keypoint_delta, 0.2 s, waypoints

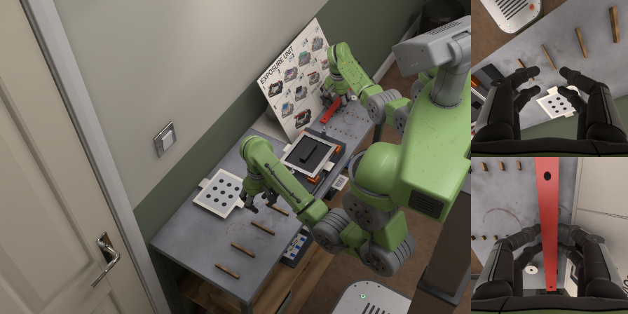R 279 1543 1550, 0 100 0, -83 0 56, 21, tips 18 -18 146, 18 19 146, -18 19 146, -18 -18 146. L -26 1412 1004, 0 100 1, -90 1 -43, 30, tips 19 23 146, 18 -23 146, -18 -23 147, -18 23 147. Base. Camera 1562, -6 76 65, 100 7 0

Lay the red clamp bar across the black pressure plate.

R500498500485499510513499491t500528486i500462478m500461478r500538478 L500500500504500502496500498t500500500i500500500m500500500r500499500 B500500500
